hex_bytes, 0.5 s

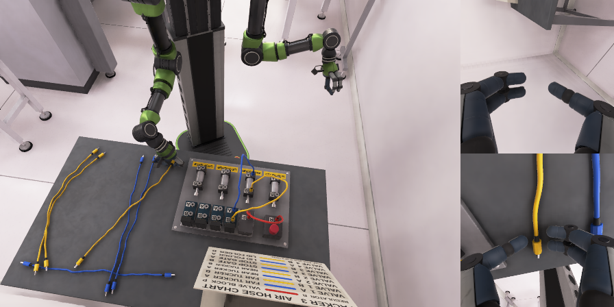R -247 1065 567, 0 100 0, -94 0 34, 26, tips 0 -22 129, 12 21 131, -12 21 131. L 496 874 842, 19 47 -86, 2 88 48, 31, tips 0 24 129, 12 -24 130, -12 -24 130. Base. Camera 1073, 2 86 51, 100 -2 0

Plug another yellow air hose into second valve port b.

8097F985E7EC7E87FFC2D8007E78018008188018008177FD800800800800800800C0D800800800800800800800800800800800800
